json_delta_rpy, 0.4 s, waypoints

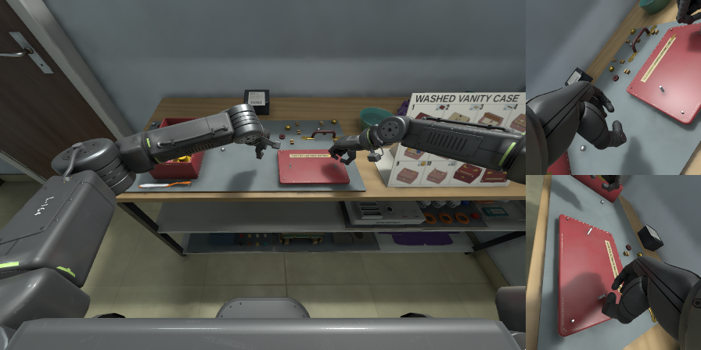R 565 -259 829, 0 0 -100, 66 75 0, 1, tips 15 28 88, 16 47 88, 5 36 61, -8 34 54, -18 33 49. L 565 -1 870, 0 0 -100, -95 32 0, 9, tips 15 -24 90, 15 -54 91, 5 -37 62, -8 -34 56, -18 -32 50. Base. Head 0 52. Camera 130 -1 1310, 61 0 -79, 0 -100 0

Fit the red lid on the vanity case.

{"right": {"position": {"x": 0.1, "y": 0.0, "z": -0.1}, "grip": 0.10, "thumb": {"thumb_x": -0.3, "thumb_y": -4.0, "thumb_z": 2.0}, "index": {"index_x": -1.2, "index_y": 7.5, "index_z": 2.7}, "middle": {"middle_x": -0.8, "middle_y": 0.0, "middle_z": 1.2}, "ring": {"ring_x": 0.0, "ring_y": 0.2, "ring_z": 1.2}, "little": {"little_x": 0.2, "little_y": 0.0, "little_z": 0.3}}, "left": {"position": {"x": -0.9, "y": -96.9, "z": -39.4}, "rotation": {"roll": -0.2, "pitch": -0.5, "yaw": 6.8}, "thumb": {"thumb_x": 0.2, "thumb_y": -0.4, "thumb_z": 0.3}, "index": {"index_x": -0.1, "index_y": -1.3, "index_z": 0.4}, "middle": {"middle_x": 0.1, "middle_y": 0.0, "middle_z": 0.1}, "ring": {"ring_x": 0.0, "ring_y": 0.0, "ring_z": 0.2}, "little": {"little_x": 0.0, "little_y": 0.0, "little_z": 0.6}}, "base": {"forward": 0.1, "left": 0.1, "turn_left": 0.0}}
